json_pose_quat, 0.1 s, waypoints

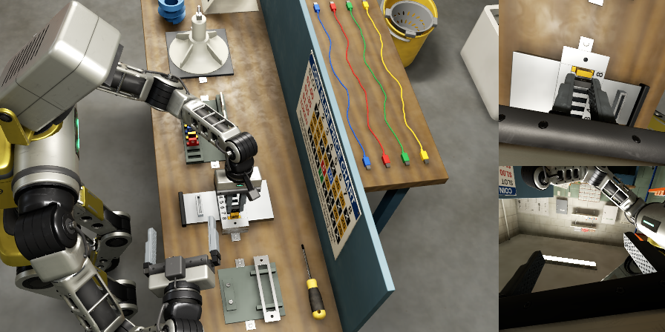R 299 -255 1195, 11 99 -7, -94 8 -33, 110. L 452 -68 894, -6 -23 -97, -100 1 5, 21. Base. Camera 269 -711 2166, 16 51 -85, 98 -18 8
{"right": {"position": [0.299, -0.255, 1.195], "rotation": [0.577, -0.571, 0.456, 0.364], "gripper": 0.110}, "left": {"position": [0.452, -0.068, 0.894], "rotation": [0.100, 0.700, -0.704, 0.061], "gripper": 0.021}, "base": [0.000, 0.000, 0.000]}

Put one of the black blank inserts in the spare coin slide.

{"right": {"position": [0.300, -0.255, 1.194]}, "left": {"position": [0.451, -0.063, 0.884], "rotation": [0.130, 0.690, -0.701, 0.125], "gripper": 0.000}, "base": [0.000, 0.000, -0.001]}
